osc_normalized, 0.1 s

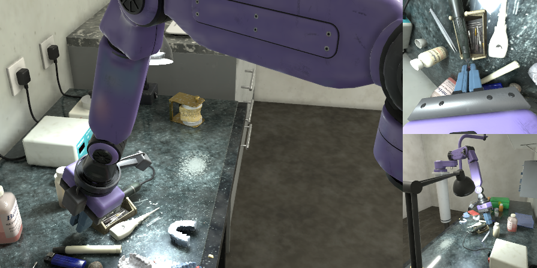R 593 119 32, 43 6 -90, -90 -9 -44, 6. Camera 7 425 583, 59 -62 -51, -72 -69 0

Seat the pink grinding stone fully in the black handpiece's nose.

[0.000, 0.000, 0.000, 0.000, 0.000, 0.000, 0.99]
